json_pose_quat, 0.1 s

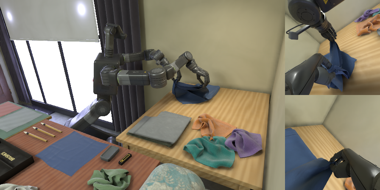R 681 -210 917, 5 -2 -100, 93 -37 6, 0, tips 16 54 118, 24 62 126, 3 56 123, -13 53 121, -27 55 109. L 523 -84 918, 10 -4 -99, -92 39 -11, 1, tips 13 -44 122, 16 -60 125, 5 -60 125, -13 -56 122, -27 -57 109. Base. Camera 186 -1423 1413, 6 92 -40, 99 -10 -7
{"right": {"position": [0.681, -0.210, 0.917], "rotation": [0.024, 0.828, 0.560, 0.016], "gripper": 0.000, "thumb": [0.016, 0.054, 0.118], "index": [0.024, 0.062, 0.126], "middle": [0.003, 0.056, 0.123], "ring": [-0.013, 0.053, 0.121], "little": [-0.027, 0.055, 0.109]}, "left": {"position": [0.523, -0.084, 0.918], "rotation": [0.028, -0.552, 0.832, -0.044], "gripper": 0.001, "thumb": [0.013, -0.044, 0.122], "index": [0.016, -0.060, 0.125], "middle": [0.005, -0.060, 0.125], "ring": [-0.013, -0.056, 0.122], "little": [-0.027, -0.057, 0.109]}, "base": [0.000, 0.000, 0.000]}

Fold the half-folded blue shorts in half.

{"right": {"position": [0.686, -0.205, 0.918], "rotation": [0.023, 0.825, 0.564, 0.016], "thumb": [0.021, 0.078, 0.102], "index": [0.019, 0.035, 0.115], "middle": [0.004, 0.048, 0.119], "ring": [-0.013, 0.053, 0.122], "little": [-0.027, 0.056, 0.110]}, "left": {"position": [0.527, -0.079, 0.917], "rotation": [0.026, -0.555, 0.830, -0.040], "gripper": 0.000, "thumb": [0.021, -0.078, 0.101], "index": [0.020, -0.037, 0.115], "middle": [0.005, -0.049, 0.120], "ring": [-0.013, -0.055, 0.122]}}
